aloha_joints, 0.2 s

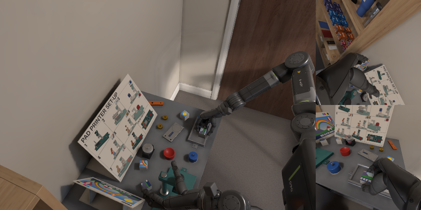R joints 61 99 -94 119 58 -9 65, 363 -379 838, 13 51 -85, 97 -24 0, 27, tips 15 18 125, 15 77 126, 6 44 65, -10 42 57, -22 41 52. L joints 92 36 -66 126 -143 90 -13, 511 48 1199, 65 -72 -23, -65 -69 32, 96, tips 15 12 123, 21 -106 124, 4 -106 125, -13 -107 122, -28 -104 102. Torso joints 278. Base. Camera 447 338 1903, 13 -62 -77, -99 -16 -3
[1.611, 0.633, -1.157, 2.197, -2.490, 1.567, -0.235, 1.00, 0.015, 0.012, 0.123, 0.021, -0.106, 0.124, 0.004, -0.106, 0.125, -0.013, -0.107, 0.122, -0.028, -0.104, 0.102, 1.056, 1.719, -1.649, 2.070, 1.005, -0.155, 1.140, 0.28, 0.015, 0.018, 0.125, 0.015, 0.077, 0.126, 0.006, 0.044, 0.065, -0.010, 0.042, 0.057, -0.022, 0.041, 0.052, 0.278, 0.000, 0.000, 0.000]

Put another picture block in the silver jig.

[1.611, 0.633, -1.157, 2.197, -2.490, 1.567, -0.235, 1.00, 0.015, 0.012, 0.123, 0.021, -0.106, 0.124, 0.004, -0.106, 0.125, -0.013, -0.107, 0.122, -0.028, -0.104, 0.102, 1.057, 1.719, -1.649, 2.071, 1.004, -0.155, 1.140, 0.31, 0.015, 0.015, 0.124, 0.015, 0.078, 0.126, 0.006, 0.044, 0.071, -0.010, 0.041, 0.062, -0.021, 0.040, 0.057, 0.278, 0.000, 0.000, 0.000]
